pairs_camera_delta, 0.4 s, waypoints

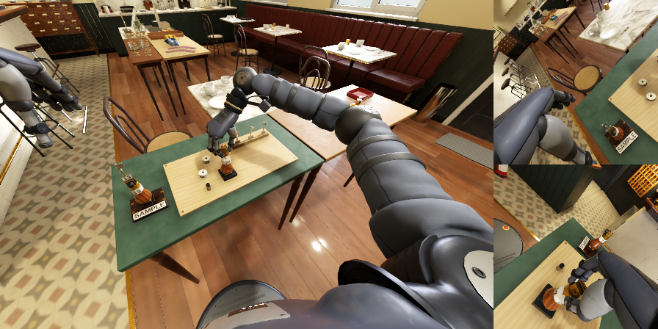R -75 -46 555, -1 67 74, -77 47 -44, 20, tips 15 28 124, 24 62 125, 6 64 125, -10 42 56, -22 42 51. L -332 -79 292, 0 67 74, 30 71 -64, 96, tips 15 12 123, 21 -106 124, 4 -106 125, -13 -107 122, -28 -104 102. Base. Camera 1337, 0 -67 -74

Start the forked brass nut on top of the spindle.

R: position x=+0 y=+4 z=+6 rotation rx=-0.5 ry=-1.0 rz=-0.4 grip=-15 thumb thumb_x=+1 thumb_y=+14 thumb_z=-4 index index_x=-1 index_y=-7 index_z=-2 middle middle_x=+0 middle_y=-7 middle_z=-3 ring ring_x=+0 ring_y=+0 ring_z=+1 little little_x=+0 little_y=+0 little_z=+0 | L: position x=+0 y=+0 z=+0 | base forward=+0 left=+0 turn_left=+0.0
